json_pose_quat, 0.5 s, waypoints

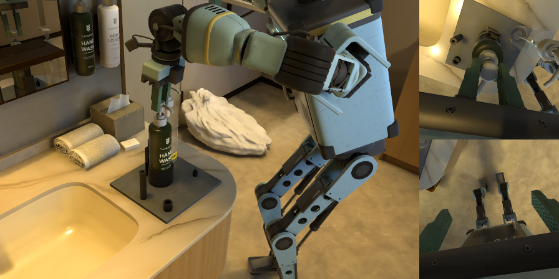R 361 -47 398, 0 0 -100, 0 -100 0, 110. L 524 283 249, 11 -7 -99, -58 -82 -1, 23. Camera 530 1207 755, -12 -83 -55, -99 10 6
{"right": {"position": [0.361, -0.047, 0.398], "rotation": [0.001, -1.000, 0.001, 0.000], "gripper": 0.110}, "left": {"position": [0.524, 0.283, 0.249], "rotation": [0.017, 0.951, -0.303, 0.062], "gripper": 0.023}}

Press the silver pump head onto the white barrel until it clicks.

{"right": {"position": [0.362, -0.046, 0.398]}, "left": {"position": [0.524, 0.285, 0.254], "rotation": [0.017, 0.951, -0.303, 0.055], "gripper": 0.000}}
